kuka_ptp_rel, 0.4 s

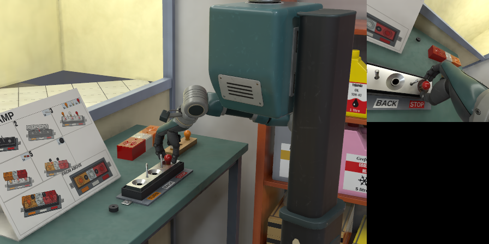R joints 9 37 -38 121 5 -80 55, 445 -132 57, -1 0 -100, 99 -12 0, 36, tips 15 22 124, 23 72 125, 6 73 125, -10 39 64, -21 38 58. Torso joints 778. Base. Camera -528 954 636, 61 -73 -30, -77 -64 0

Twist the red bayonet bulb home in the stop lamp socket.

PTP_REL {A1 -0.26, A2 0.45, A3 0.27, A4 0.26, A5 0.26, A6 0.18, A7 0.01}
GRIP(34.6)
SET_ring({ring_x 0.1, ring_y 1.0, ring_z 0.3})
SET_little({little_x -0.7, little_y 1.1, little_z 1.2})
SET_base({forward -0.1, left -0.2, turn_left -0.05})
